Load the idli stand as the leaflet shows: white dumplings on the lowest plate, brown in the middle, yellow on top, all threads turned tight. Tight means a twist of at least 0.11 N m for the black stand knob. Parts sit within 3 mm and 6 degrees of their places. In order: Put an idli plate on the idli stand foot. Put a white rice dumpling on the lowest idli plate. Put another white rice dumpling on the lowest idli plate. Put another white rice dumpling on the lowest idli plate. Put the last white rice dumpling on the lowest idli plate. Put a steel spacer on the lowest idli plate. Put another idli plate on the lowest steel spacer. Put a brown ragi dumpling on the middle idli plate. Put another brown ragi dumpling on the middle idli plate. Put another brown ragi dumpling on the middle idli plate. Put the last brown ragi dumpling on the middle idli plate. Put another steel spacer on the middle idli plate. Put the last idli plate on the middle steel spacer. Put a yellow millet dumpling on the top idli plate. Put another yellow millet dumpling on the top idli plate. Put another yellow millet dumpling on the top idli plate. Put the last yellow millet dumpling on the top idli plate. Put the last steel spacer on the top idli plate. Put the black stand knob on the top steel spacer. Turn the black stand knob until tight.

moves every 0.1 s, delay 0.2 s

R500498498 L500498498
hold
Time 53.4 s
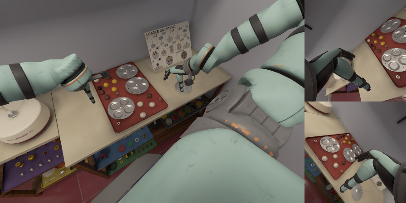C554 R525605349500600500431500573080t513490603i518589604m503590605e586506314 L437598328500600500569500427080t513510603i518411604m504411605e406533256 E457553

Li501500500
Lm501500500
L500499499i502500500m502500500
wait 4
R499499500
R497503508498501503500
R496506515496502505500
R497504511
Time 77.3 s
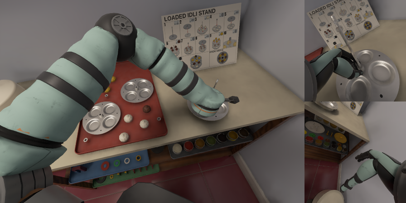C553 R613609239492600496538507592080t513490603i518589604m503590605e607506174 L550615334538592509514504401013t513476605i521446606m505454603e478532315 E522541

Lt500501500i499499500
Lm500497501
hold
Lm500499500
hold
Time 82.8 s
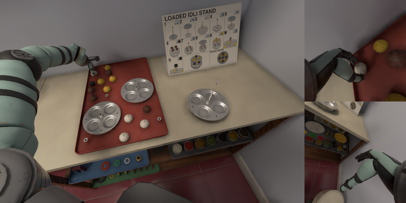C553 R614609239492600496538507592080t513490603i518589604m503590605e608506174 L399622404501600500542499409034t512484605i520438606m505437606e409547315 E522541

Lt501495499i500502499m500501499
Lt501492498m500501498
Lt501491499i499504499m500503499
Lm500504499
hold
hold
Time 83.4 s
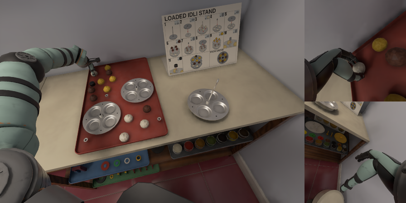C553 R614609239492600496538507592080t513490603i518589604m503590605e608506174 L399622404501600500542500409031t513483604i520440605m506439605e410547315 E522541

L500489499
L502477498
L510468494500502500500
L520463489500504500500
L533465482500506500500
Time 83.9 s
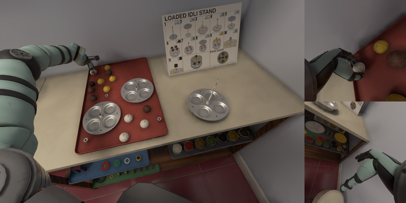C553 R614609238492600496538507592080t513490603i518589604m503590605e608506173 L400616403500600500542500409030t513482605i520440605m506440605e407541313 E522541

L544471476500509500500
L549476472500510500500
L550479471499511500500
L550481470499511500500
L551483468499511499500
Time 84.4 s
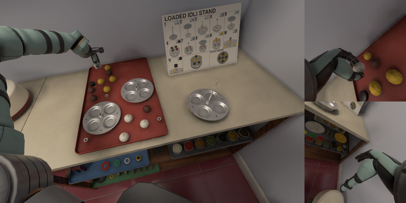C553 R614609239492600496538507592080t513490603i518589604m503590605e608506174 L421601393500600501528501404029t513482605i520440605m506440605e401525306 E522541

L550484467499511499500
L550485466499511500500
L549486464499511500500
L548487463499511499500
L548488462499511499500
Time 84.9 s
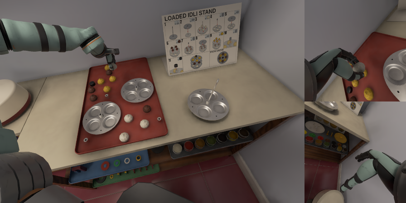C553 R614609239492600496538507592080t513490603i518589604m503590605e608506174 L449593375499600501508501400029t513482605i520440605m506440605e401520303 E522541

L547489461499511500500t499495499
L547490461499512500500
L547491461499512499500
L547490461499511499500e524487509
L547491461499511500500t501493499i500504500m500503500
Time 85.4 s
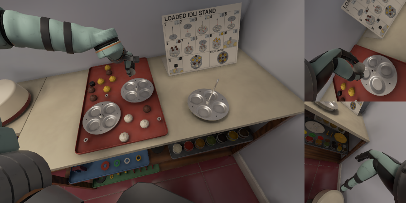C553 R614609239492600496538507592080t513490603i518589604m503590605e608506174 L472588357500600501489501401029t512482605i520441605m506440605e405516305 E522541

L547492461499512500500
L548492462499513500500
L549492465500513499500
L550493467500514499500
L552494471499514499500
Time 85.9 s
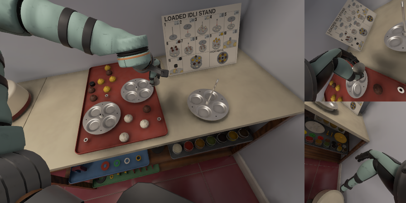C553 R614610239492600496538507592080t513490603i518589604m503590605e608506174 L501583334499600500465500406028t512482605i520441606m506440606e426509311 E522541

L554495475499515499500
L557496482500516499500
L558498489500517499500
L558503497500517499500
L557509504500517499500
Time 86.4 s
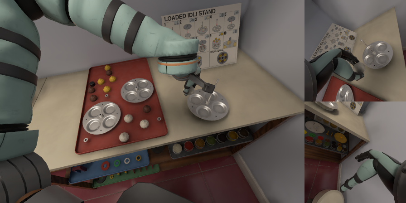C553 R614610239492600496538507592080t513490603i518589604m503590605e608506174 L531581322499600500440500420028t512481605i520441606m506440606e451509314 E522541

L551520511500516499500
L544531514500514498500
L532542513500510498500
L519547510501506498500
L509543506501503498500
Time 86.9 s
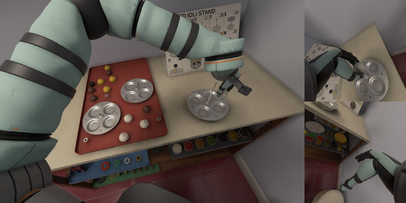C553 R613610239492600496538507592080t513490603i518589604m503590605e607506174 L559593325499600499420499440028t512481605i520441606m506440606e471525316 E522541

L502535503
L499520501
L499506500
hold
hold
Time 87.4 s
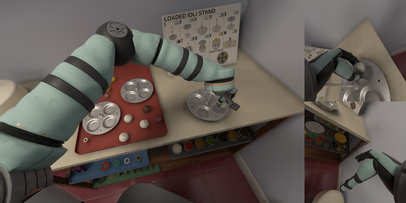C553 R613609239492600496538507592080t513490603i518589604m503590605e607506174 L563611328500600500418500443028t512481605i520441606m506440606e476536316 E522541

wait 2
L497499500
L496499501
L497498500500501500500t502493499m499504499
hold
L499498499500500500500
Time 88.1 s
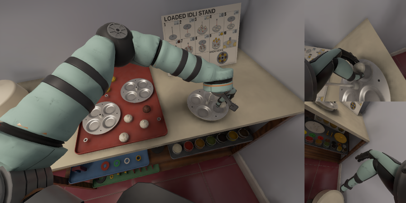C553 R613610239492600496538507592080t513490603i518589604m503590605e607506174 L563611328500600500417500444028t512481605i520441606m506440606e475536317 E522541

hold
L499502500
L499509499
L499513499
L499512499
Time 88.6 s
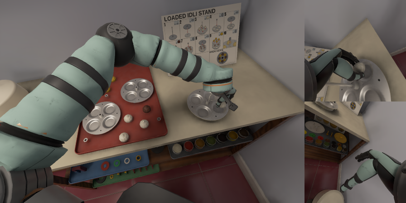C553 R613610239492600496538507592080t513490603i518589604m503590605e607506174 L563612328500600500417500444028t513482605i520441606m505441605e475537317 E522541

L498507499t500496499i500502499m500501499
L498502499t500499500i500501500m500501500
Lt500501500i500499500m500499500
Lt500502500i500498500m500498500
Lt500502500i500497500m500497500
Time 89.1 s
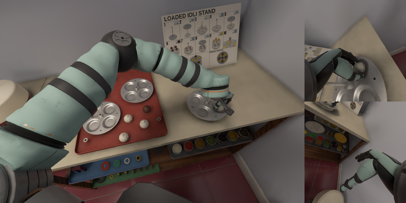C553 R613609239492600496538507592080t513490603i518589604m503590605e607506174 L563617328500600500417500444029t513482605i520441606m505440605e476541317 E522541

Lt500503500i500497500m500497500
hold
hold
Li500497500m500498500
L499496500
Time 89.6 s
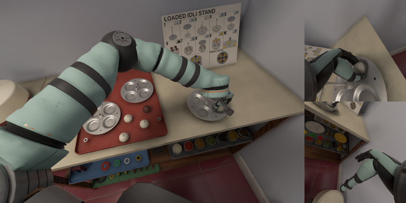C553 R613610239492600496538507592080t513490603i518589604m503590605e607506174 L563617328500600500417500444036t513486605i520437606m505437606e476541317 E522541

L499494500t500502500i500497500m500497500
L498493499
L498494499
hold
hold
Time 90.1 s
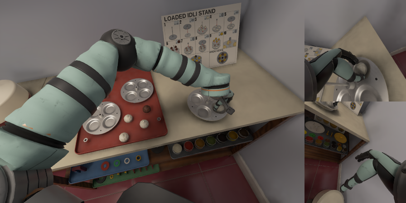C553 R613610239492600496538507592080t513490603i518589604m503590605e607506174 L563616328500600500417500444041t513487605i520434606m505434606e476539317 E522541

L499498499
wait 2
L498487499
L497475498500498500500t500502500i500498500m500498500
L490475490500491500500t500503500i500497500
L482481482500484500500
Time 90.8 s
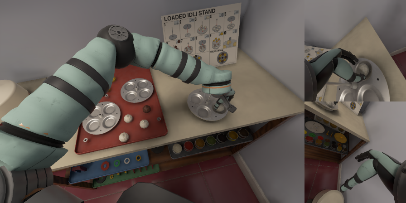C553 R613609239492600496538507592080t513490603i518589604m503590605e607506174 L563610328500600500418500443042t513488605i520433606m505433606e475535317 E522541

L477488479500480500500
L474495478500477501500
L472499480500476501500
L471501483500476501500
L469503487500476501500
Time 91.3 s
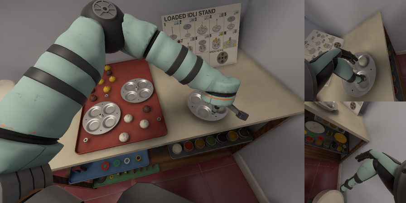C553 R613610239492600496538507592080t513490603i518589604m503590605e607506174 L551605317501600500445500416047t513491605i520431606m505431606e474525315 E522541

L467503490500476501500
L464503494500476501500
L463503497500476501500
L462503500500476501500
L460503502500476501500
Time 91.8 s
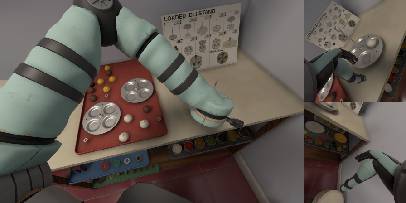C553 R613610239492600496538507592080t513490603i518589604m503590605e607506174 L533607313500600500487500401047t513491605i520431606m505431606e473521314 E522541

L458503503500476501500
L457502504500475501500
L456501504499475501500
L455501503499476501500
L455500500500476501500
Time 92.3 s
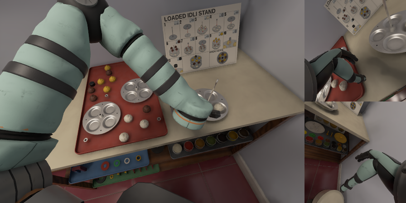C553 R613610239492600496538507592080t513490603i518589604m503590605e607506174 L510609315500600500533500405047t513491605i520431606m505431606e464521317 E522541

L454499499500476502500
L454500497500476502500
L457503496500478501500
L466510496499483501500
L475515497499488501500
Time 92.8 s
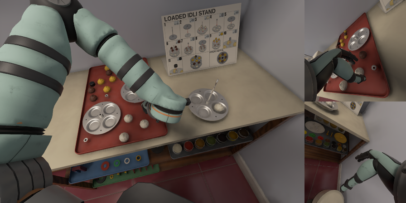C553 R614610239492600496538507592080t513490603i518589604m503590605e608506174 L487609314500600500570500428047t513491605i520431606m505431606e449522320 E522541

L487510498500493501500
L496503499
L499499499500500500500
L499499499
L499501500
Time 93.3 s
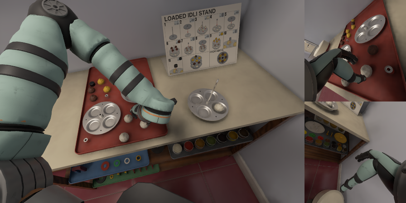C553 R614610239492600496538507592080t513490603i518589604m503590605e608506174 L480614314499600499578500437047t513491605i520431606m505431606e446525321 E522541

L500509500
L502518500t500497500i500502500m500503500
L502519500t500491500i500508500m500509500
L500514499t500488500i500512500m500513500
L499507499t500488500i500513500m500512500
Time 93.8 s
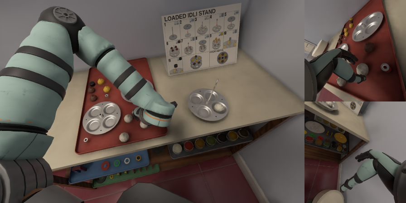C553 R614610239492600496538507592080t513490603i518589604m503590605e608506174 L481621314499600499578500437041t513488605i520433606m505435606e449531322 E522541

Lt500500499i500503499m500502499
Lt500496499i499502499m500502498
Lt501491498i499502499m500502498
hold
Li499503499m500503499
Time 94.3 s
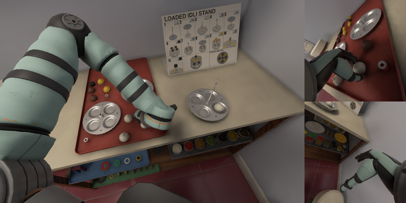C553 R614610239492600496538507592080t513490603i518589604m503590605e608506174 L481623314499600499578500437032t513485605i520440606m505440605e450532322 E522541

Li499504499m500504499
hold
hold
L499488500
L501477500500501500500e492486498
L512471503500505500500
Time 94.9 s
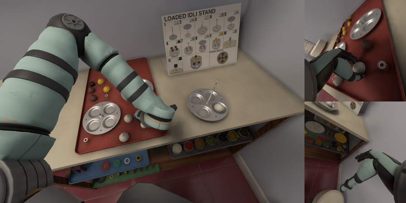C553 R614610239492600496538507592080t513490603i518589604m503590605e608506174 L481622314499600499577500437030t513483604i520440605m505441605e449531322 E522541

L526471508500510500500
L541479513500515500500
L553489518500520500500
L557492522500522499500
L556492525500522499500
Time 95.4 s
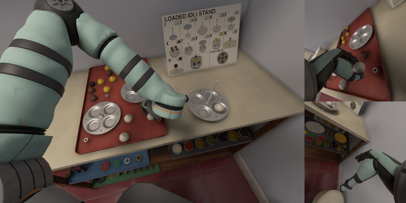C553 R614610239492600496538507592080t513490603i518589604m503590605e608506174 L496610319498600499565500424029t513482604i520440605m505441605e458522319 E522541

L554491527501522499500
L553490528501523499500
L552492528501523498500
L548496527501522498500
L535507522501517499500
